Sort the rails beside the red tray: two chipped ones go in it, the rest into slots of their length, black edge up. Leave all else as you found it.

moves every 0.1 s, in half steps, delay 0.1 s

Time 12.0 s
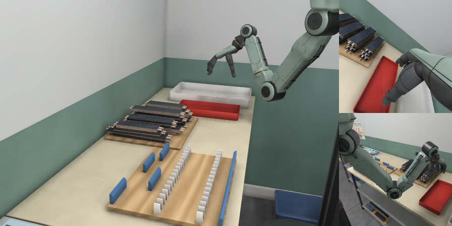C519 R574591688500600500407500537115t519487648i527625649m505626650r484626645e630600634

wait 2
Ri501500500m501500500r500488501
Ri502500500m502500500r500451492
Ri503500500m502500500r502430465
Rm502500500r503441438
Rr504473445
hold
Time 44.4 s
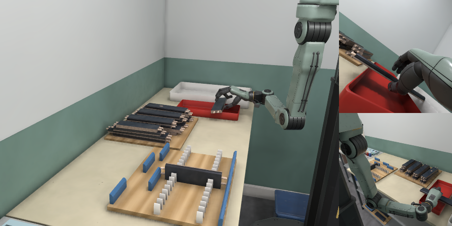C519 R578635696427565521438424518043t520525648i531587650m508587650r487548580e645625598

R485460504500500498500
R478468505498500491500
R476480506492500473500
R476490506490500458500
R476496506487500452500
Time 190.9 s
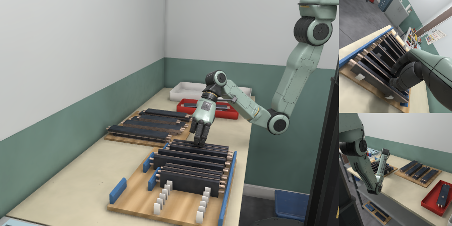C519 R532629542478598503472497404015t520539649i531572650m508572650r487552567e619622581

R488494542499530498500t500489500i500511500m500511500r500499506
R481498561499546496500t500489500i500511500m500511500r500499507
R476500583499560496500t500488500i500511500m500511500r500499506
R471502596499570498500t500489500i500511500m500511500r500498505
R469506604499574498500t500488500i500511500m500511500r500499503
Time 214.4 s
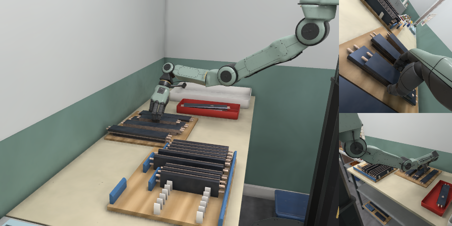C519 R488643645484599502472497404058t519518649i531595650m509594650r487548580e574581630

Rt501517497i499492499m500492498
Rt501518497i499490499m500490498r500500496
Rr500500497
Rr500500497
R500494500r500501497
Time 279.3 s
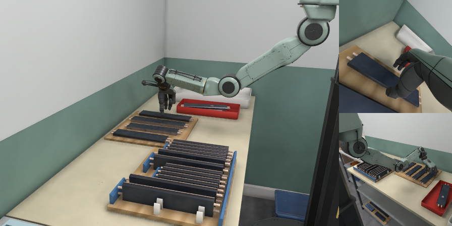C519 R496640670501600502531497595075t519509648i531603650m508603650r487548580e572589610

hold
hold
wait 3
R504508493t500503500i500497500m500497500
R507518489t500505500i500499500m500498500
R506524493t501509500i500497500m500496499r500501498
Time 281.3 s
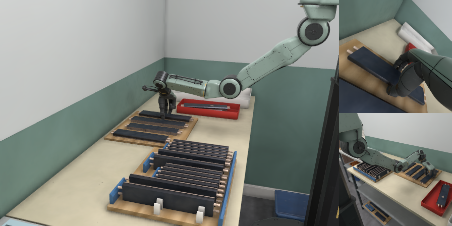C519 R497647669501600502531498595063t519514648i531596650m508596650r487548580e573590610

Rt500505500i500495500m500495500
Ri500495500m500500499
Rt500501500i500499500m500499500
Rt501508500i500497500m500496499r500500498
R500502500500500500500t501515499i499494499m500492499r500500496
Rt501520498i499492499m500491498
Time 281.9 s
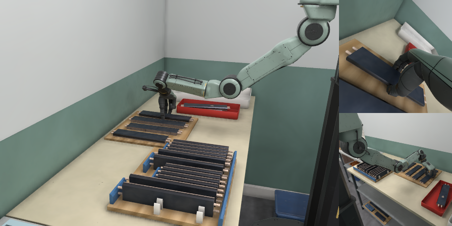C519 R497647669501600502531498595058t519515649i531592650m508592650r487548580e573590610

R500496500r500500496
R501488502t501520497i499491499m500491498r500500497
R509478504500494500500i499490498r500500497
R521472505500488500500m500490498r500501497
R535472509500480500500r500501497
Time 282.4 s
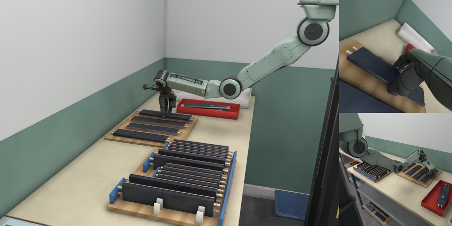C519 R497645669501600502531498595055t520517649i530591650m508591650r487549574e574592610

R544474513500474500500
R552480517500470500500r500501497
R561482519500466500500
R567484520500462500500
R571484521500460500500r500501498
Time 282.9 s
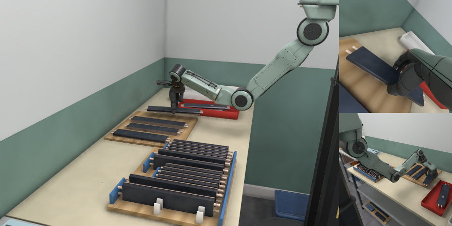C519 R511638673500600502504498600055t519517649i530591650m508591650r487550569e590606609

R581484524500454500500
R588486526502448500500
R594488527500446500500
R596488528500446498500
R596490529500446498500
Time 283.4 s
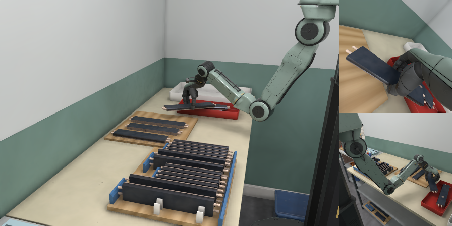C519 R534635680499600502458498591055t519517649i530591650m508591650r487551567e613617608

R596492529500446500500
R594492529500446500500
R594494529500444500500
R592498529499446498500
R581500524499454498500
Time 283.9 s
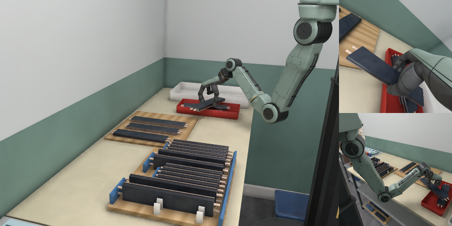C519 R560632687497600502418497557055t519517649i530591650m508591650r487551567e629621611

R565504520499462498500
R544512513499474498500
R525516508498484500500
R510522502
R502522500
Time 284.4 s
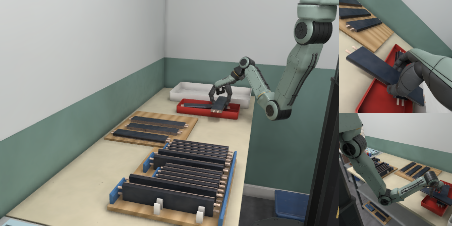C519 R576635692497600501404497529055t519517649i530591650m508591650r487551567e634620617

R500518500500500498500
R500510500
hold
hold
hold
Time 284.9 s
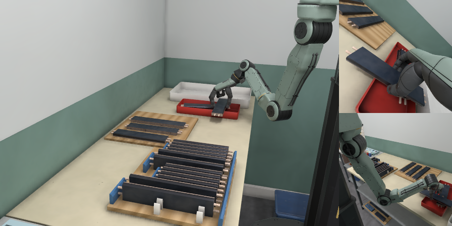C519 R576639692498600501404498528055t519517649i530591650m508591650r487551567e635620616

R502502499t501514498i500494499m499493498
R504502499t500504500i500498500m500498500
R504500499500502502500t500499500i500501500m500501500
R504498499501502506500
R507496498505500520500t500499500i500501500m500501500
R509496496511500531500
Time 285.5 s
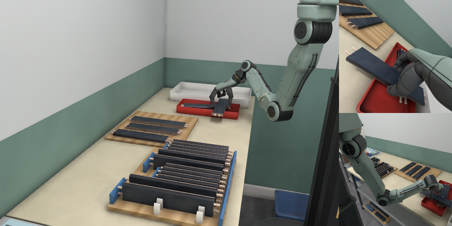C519 R577638692494600502404494528058t519515649i531592650m508592650r487551567e635620615

R514498495511500540500t500497500i500503500m500503500
R515500496511500540500t500496500i500506500m500507500r500499504
R511502498508500525500t500497500m500506500r500499506
R502502500502500509500t501500500r500499506
Rt501502500r500499507
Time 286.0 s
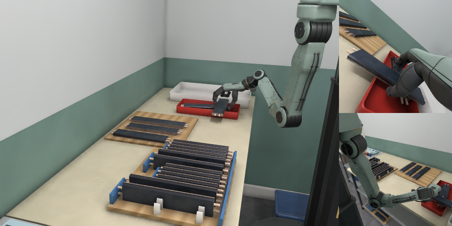C519 R579638691466593510410464526068t519511649i531598650m508599650r487550572e642624603

R500500500r500499506
R502500499501500502500t500503500i500498500m500498500r500499505
R511502497506502516500t500506500i500495500m500494500
R520506493509502531500t500508500i500491500m500491500
R523510491511500538500t500510500i500494500m500494500
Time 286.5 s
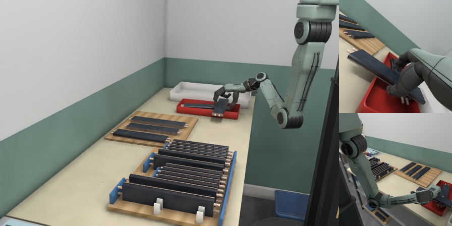C519 R580638691458590513414456526060t520517649i531595650m508595650r487549579e643624601

R520512495511500540500t500504500i500495500m500494500
R513516497510500535500t500503500i500496500m500496500
R504516499509500531500t500499500i500499500m500499500
R496512501508500525500t500506499i500497500m500497499r500500499
R489510503506502518500t500501500i500499500m500499500r500500501
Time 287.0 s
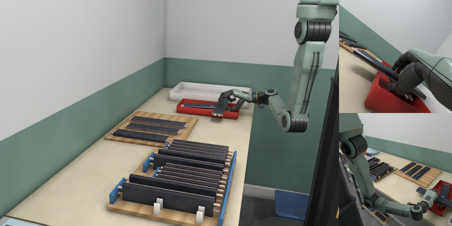C519 R582641690431569521434428520046t520523649i531588650m508588650r487549579e646625592

R487506503t500501500m500498500
R489498502500500502500t499500500m500500501r500500501
R493478502m500500499
R496458501m500500499
R494452501
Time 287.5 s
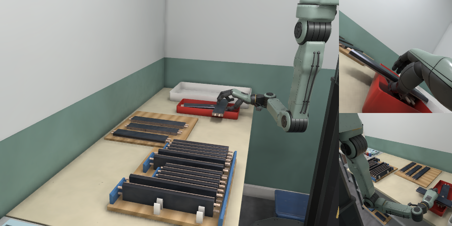C519 R579638691427565522438424519042t519525648i531587650m508586650r487549580e646625592

R489454502
R485460504500500498500m500500501
R480468507498500491500t501501501
R476480506492500475500
R476490506487500460500t501501500
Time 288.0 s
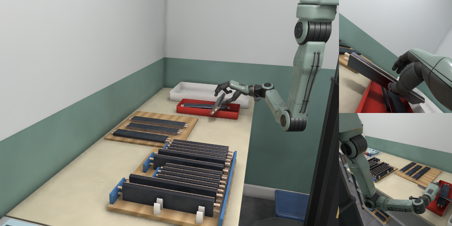C519 R575628692431569521434428520043t519525649i531587650m508587650r487549580e645625594

R476496506487498452500
R475500508486500447500
R475502508485500445500
R471502509483500444500
R469502511483500442500
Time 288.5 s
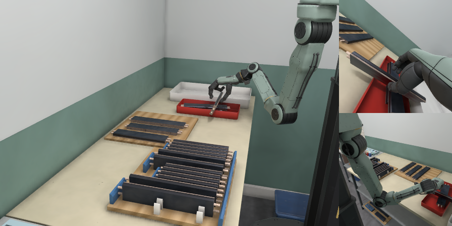C519 R571629694467594510410466527042t520526649i531587650m508586650r487549580e639622610

R475502508488500456500
R485500504494500476500
R494498501497500489500
hold
hold
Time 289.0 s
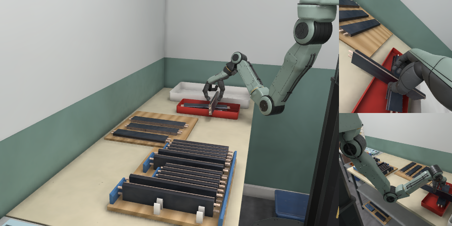C519 R567629695501600500404501529042t520526649i531587650m508586650r487549580e628616624

hold
hold
hold
hold
hold
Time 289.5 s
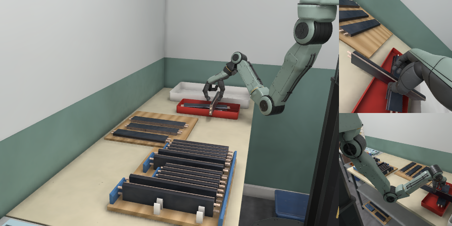C519 R567629695501600500404501529042t520526649i531587650m508586650r487549580e628616624

hold
hold
hold
hold
R511498498t500502500i500498500m500497500
R519496496501500502500t500505500i500495500m500494500
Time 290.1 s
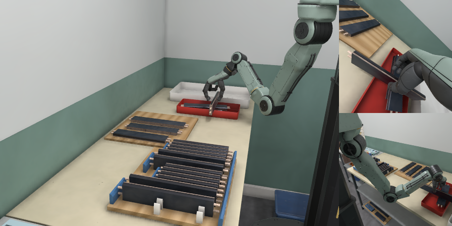C519 R567629695500600500404500529042t520526649i531587650m508586650r487549580e628616624

Rt499508500i500491500m500491500
R504500499t499510500i500490500m500490500
Rt500511500i500489500m500489500
Rt500510500i500494500m500494500
Rt500503500i500494500m500501499
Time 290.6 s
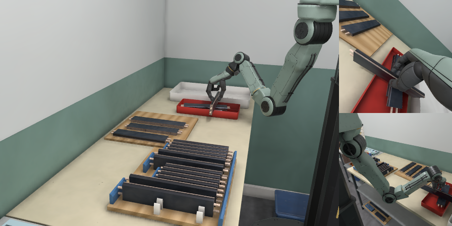C519 R569629694499600501404499529016t520538649i531574650m508573651r487549580e629617623

Rt500503499i500498499m500496498r500500499
Rt501512495i499493497m499490496r500500497
Rt502521492i498490496m499487495r500500496
Rt502521492
R500496500t502522492i498489496r500500497
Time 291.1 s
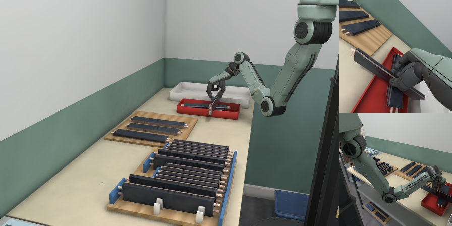C519 R569629695499600500404499529011t520541648i531571649m508570649r487549577e629617623

R500492500t502522492m499489495r500500497
R499486498r500500497
R497484489500498500500r500500497
R494484476m500489495r500501497
R487486454500496500500
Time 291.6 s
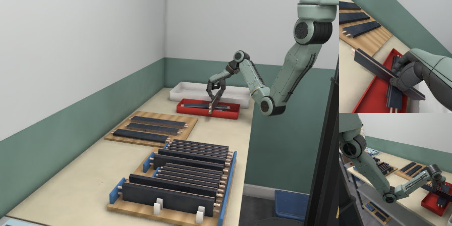C519 R569626693499600501404499528010t520541648i531571649m507570649r487549572e629616624

R480488431500494500500t502521492r500501497
R475492409500492500500
R470494394498490500500
R468494387498488500500r500501498
R466492385498486500500
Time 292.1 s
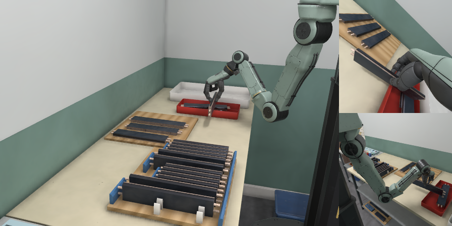C519 R562624670500600501402500521010t520541648i531571649m508570649r487550569e629620613

R466494385498486500500
R464494384498486500500
R464492384498484501500
R466490385498484501500
R466490385498484500500
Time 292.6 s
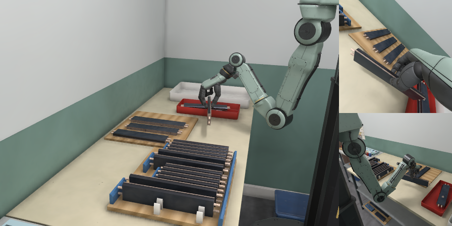C519 R552622638500600501400500507010t520541648i531571649m508570649r487551567e630623600

R466490385498482501500
R467490383498480501500
R465490382498480500500
R464488384498480501500
R464488384498480501500
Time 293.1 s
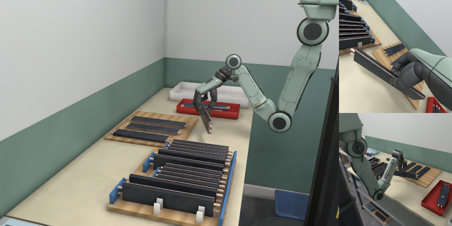C519 R543620605500600501401500490010t520541648i531571649m508570649r487551567e629624592

R464492384498478501500
R464494384498476501500
R464496384498476501500
R464498384498476500500
R464498384498476500500t501520493r500501500
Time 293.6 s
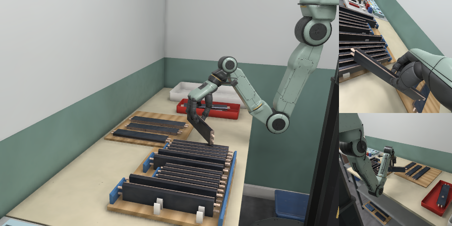C519 R533618573500600501405500469010t520541648i531571649m508570649r487551567e622623586

R464498384498474501500
R465498382498474501500
R464500384498474501500
R464500384498472501500
R464498384498470501500
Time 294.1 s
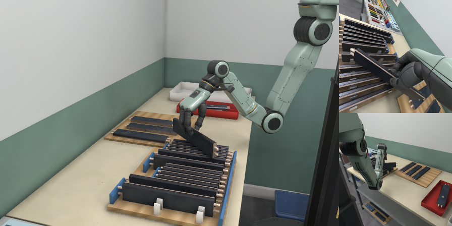C519 R524619541500600501415501447010t520541648i531571649m508570649r487552567e610619577

R462496384498470501500
R462498384498470501500
R465498382498470501500
R465498382498468501500
R464496384498468501500i498490497
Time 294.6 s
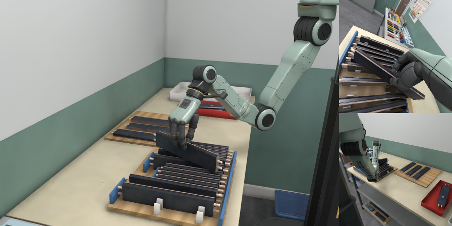C519 R514619509500600501434501425010t520541648i531571649m508570649r487552567e597611564

R464496386498468501500
R465496391498468501500
R468496395498468501500
R471494408498472501500t501519494
R476494422498476501500
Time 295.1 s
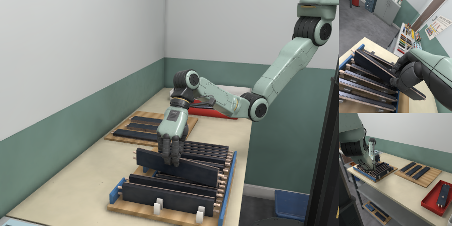C519 R506619478501600501460501408010t520541648i530571650m508570649r487552567e583595549

R481494444497482503500t501518494
R488496466495490503500i499491497
R491496486498496501500
hold
hold
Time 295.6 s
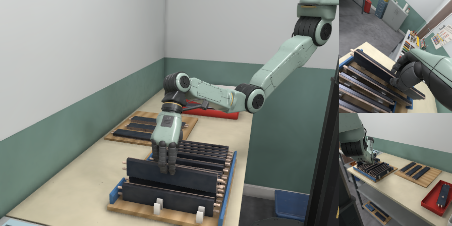C519 R502618467500600501471500404011t519541648i531571650m508570649r487552567e576584541

hold
R500498500498500500500t501517494i499492497m499490495
hold
R500500500
R500520500500498500500t501518494
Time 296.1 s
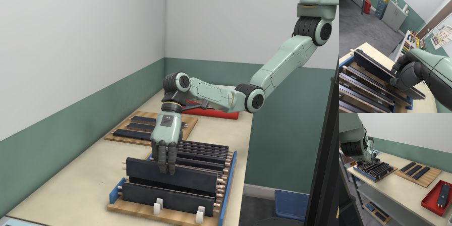C519 R502618467500600500471500404011t519541648i531571650m508570649r487552567e576584542

R500546498500494498500t501519494i498491497
R500548498t501519493m500489495
R498532500
R500520500
R502516500
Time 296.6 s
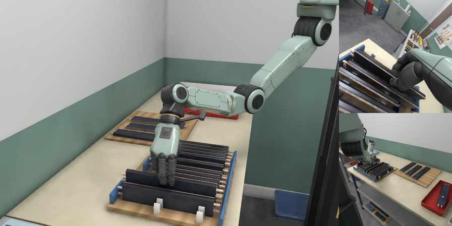C519 R502628466501600500474500403011t519541648i530571650m509570649r487552567e576584542

R500512500
R500506500
R500502500
hold
hold
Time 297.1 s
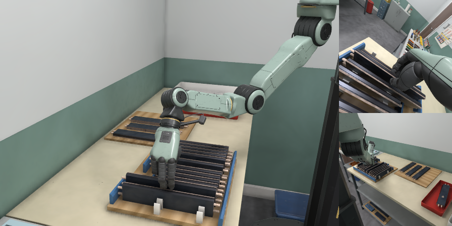C519 R502631466501600500474500403011t519541648i530571650m509570649r487552567e577585542

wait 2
R500500502t500512497i499494498m499493497
Rt500502500i500499500m500499500
R500500500t500499500i500501500m500501500
hold
R502494500t500499499i500501499m500501499
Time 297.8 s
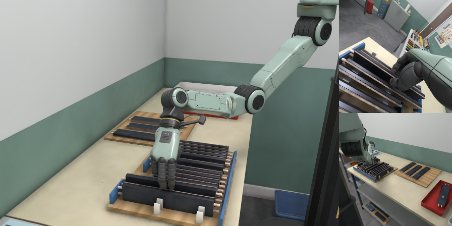C519 R502631466501600500474500403013t519540648i531571650m509572650r487552567e577585542

R501488504i500502500
R499486514t500495500i500505500m500505500r500499502
R497486528t500492501i500508501m500509501r500498506
R498492551t500489501i500511501m500512501r500497508
R494496575500500502500t500488500i500512500m500512500r500498508
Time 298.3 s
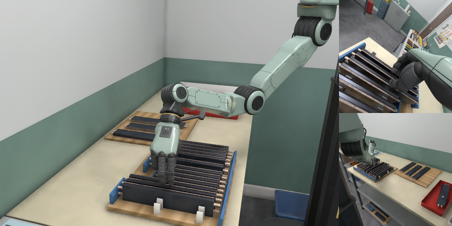C519 R501628471501600500474500403026t519534648i531578650m509579650r487550571e577586544

R492498601t500488500i500512500m500511500r500499506
R490500617501500502500t500488500i500511500m500511500r500500504
R490502625501500502500t500488500i500511500m499511500
R490502627501500502500t500488500i500511500m499511500
R490502625501502502500i500508500m500508500
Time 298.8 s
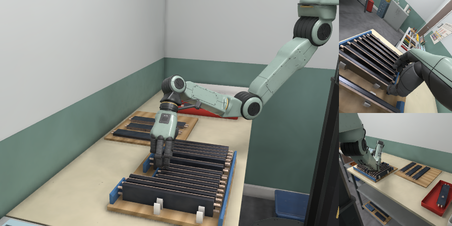C519 R499628501497600499474499404063t519515648i531597650m508597650r487549579e580597559

R490502625501502502500
R490502627501500502500
R489502629501500502500
R490502627501500502500
R488504627
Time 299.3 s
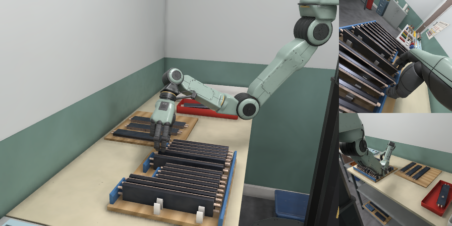C519 R496628536494600499473498404075t519509648i531603650m508603650r487549579e582603576

R488504625501502502500
R490506627503502503500
R490510625503500503500
R490514625501500502500
R488516625501502502500
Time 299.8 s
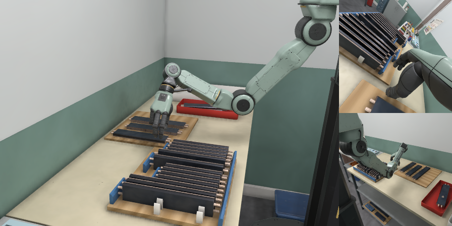C519 R494630571491600500472498404075t519509648i531603650m508603650r487549579e582603591

R490516627501502502500
R490518625501500502500
R491518623503500505500
R490518625
R490516625501502502500
